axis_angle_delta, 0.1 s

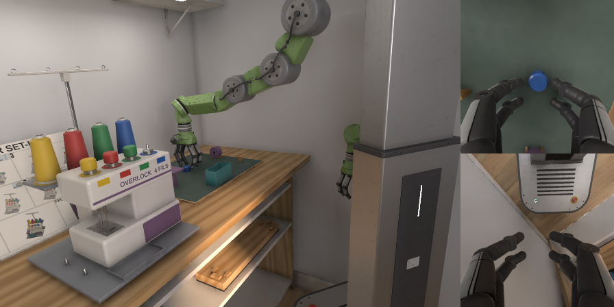R 230 -117 687, 0 0 -100, 0 100 0, 40, tips 18 -28 146, 18 28 147, -18 28 147, -18 -28 147. L 530 509 838, 0 0 -100, 78 62 -1, 46, tips 19 31 147, 18 -31 146, -18 -31 147, -18 31 146. Base. Camera -742 719 1236, 92 -29 -27, -32 -94 -7

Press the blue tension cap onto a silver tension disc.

right position: 0.0 0.0 0.0; gripper: 4.0; index: 0.0 0.0 0.0; middle: 0.0 0.0 0.0; ring: 0.0 0.0 0.0
left position: 0.0 0.0 -1.1; rotation: 0.71 -0.70 -0.06 0.4; gripper: 4.6; index: 0.0 0.0 0.0; middle: 0.0 0.0 0.0; ring: 0.0 0.1 0.0
base: 0.0 0.0 0.0
